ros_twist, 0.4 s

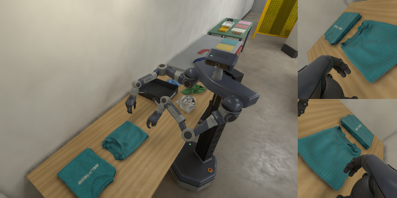R 569 -339 963, 0 0 -100, 79 61 0, 51, tips 15 14 125, 24 80 126, 6 80 126, -10 40 66, -21 39 59. L 482 -110 961, 0 1 -100, -97 -23 0, 52, tips 15 -13 125, 23 -80 125, 6 -80 126, -10 -40 66, -21 -39 60. Base. Camera 888 695 1987, -32 -70 -64, -91 42 0

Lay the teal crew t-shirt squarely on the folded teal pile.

right_twist: {linear: {x: 0.018, y: 0.001, z: -0.020}, angular: {x: 0.02, y: -0.03, z: -0.02}}
right_gripper: {position: 0.052}
right_thumb: {thumb_x: 0.000, thumb_y: 0.000, thumb_z: 0.000}
right_index: {index_x: 0.000, index_y: 0.000, index_z: 0.000}
right_middle: {middle_x: 0.000, middle_y: 0.000, middle_z: 0.000}
right_ring: {ring_x: 0.000, ring_y: 0.000, ring_z: 0.000}
right_little: {little_x: 0.000, little_y: 0.000, little_z: 0.000}
left_twist: {linear: {x: 0.019, y: -0.016, z: -0.019}, angular: {x: 0.01, y: -0.03, z: 0.02}}
left_gripper: {position: 0.052}
left_thumb: {thumb_x: 0.000, thumb_y: 0.000, thumb_z: 0.000}
left_index: {index_x: 0.000, index_y: 0.000, index_z: 0.000}
left_middle: {middle_x: 0.000, middle_y: 0.000, middle_z: 0.000}
left_ring: {ring_x: 0.000, ring_y: 0.000, ring_z: 0.000}
left_little: {little_x: 0.000, little_y: 0.000, little_z: 0.000}
cmd_vel: {linear: {x: 0.000, y: 0.000}, angular: {z: 0.000}}
